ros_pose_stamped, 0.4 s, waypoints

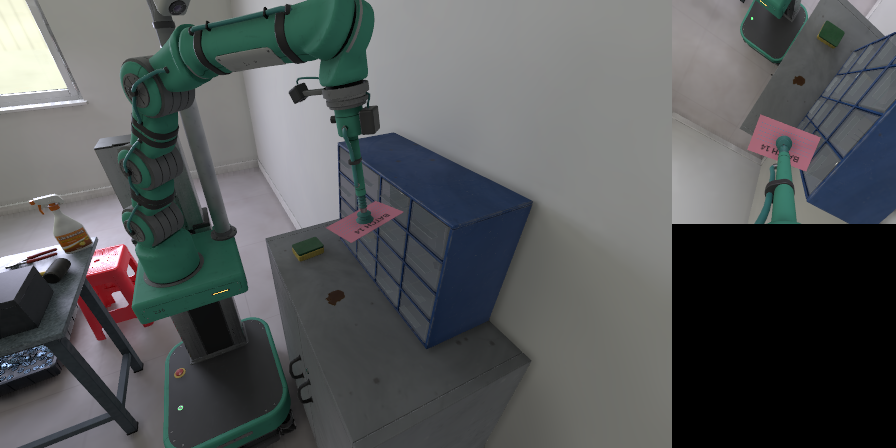R 506 420 356, 11 11 -99, -69 72 1, 0. Camera 925 185 670, -76 32 -56, 41 91 -3
pose: {position: {x: 0.5063, y: 0.4203, z: 0.3562}, orientation: {x: -0.371, y: 0.925, z: 0.031, w: 0.071}}
gripper: {position: 0.0000}

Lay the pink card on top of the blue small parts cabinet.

pose: {position: {x: 0.4472, y: 0.4639, z: 0.4159}, orientation: {x: -0.408, y: 0.908, z: 0.043, w: 0.088}}
